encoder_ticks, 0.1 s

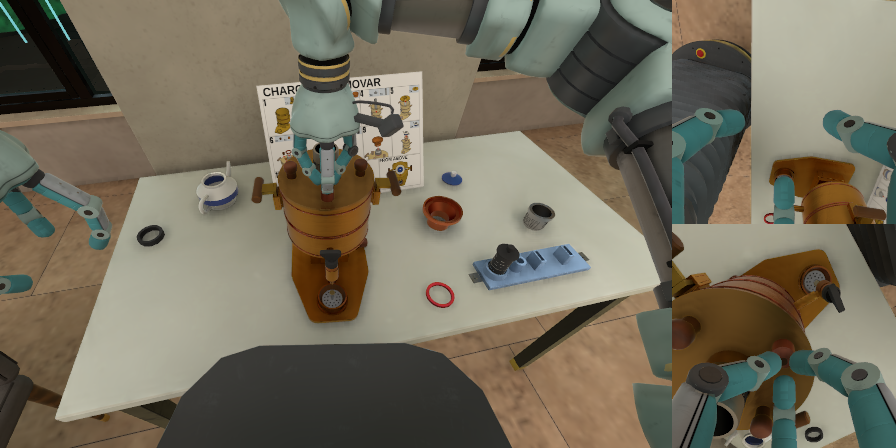R joints 109 12 -91 89 -109 114 98, 474 8 270, 0 0 -100, -54 84 0, 10, tips 0 -11 147, 12 7 147, -12 7 146. L joints 123 67 -88 129 -109 134 63, 314 309 309, 0 0 -100, 70 72 0, 68, tips 0 42 146, 36 -21 146, -36 -21 147. Torso joints 258. Base. Camera 104 1 572, 67 -1 -74, -2 -100 0
3291,2179,1017,3062,808,3343,3159,10,0,-11,147,12,7,147,-12,7,146,3446,2806,1048,3521,812,3572,2769,68,0,42,146,36,-21,146,-36,-21,147,258,0,0,2048

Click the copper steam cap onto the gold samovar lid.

3289,2179,1016,3063,806,3342,3160,1,0,-7,145,6,3,145,-6,3,144,3446,2806,1048,3521,812,3572,2769,68,0,41,146,37,-21,146,-37,-21,147,258,0,0,2048
